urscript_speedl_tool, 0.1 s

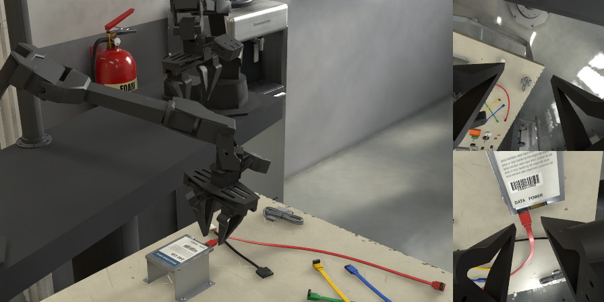R -29 653 1103, -10 99 2, -72 -9 69, 36. L -67 492 1370, 6 100 0, 59 -4 81, 66. Camera 727, -1 41 91, 100 1 0

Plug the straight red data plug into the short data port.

speedl(in_tool([-0.008, -0.002, -0.099, -0.02, 0.02, 0.01]), a=5) # right
rq_move(117) # right
speedl(in_tool([0.000, 0.000, 0.000, 0.00, 0.00, 0.00]), a=5) # left
rq_move(0) # left
